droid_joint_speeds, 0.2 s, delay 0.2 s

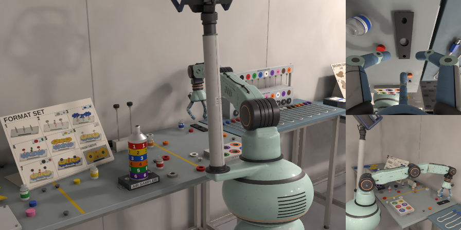R joints 4 65 27 -2 92 106, 634 -54 918, -21 -3 -98, -33 -94 10, 60, tips 0 -38 140, 32 19 140, -33 19 140. Torso joints 269. Base. Camera -1315 816 1539, 90 -33 -27, -35 -94 -2

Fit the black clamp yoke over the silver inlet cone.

[0.00, 0.09, 0.11, -0.03, -0.20, -0.01, 0.58, 0.000, 0.000, 0.000, 0.000, 0.000, 0.000, 0.000, 0.000, 0.000, 0.000, 0.000, 0.000, 0.00]
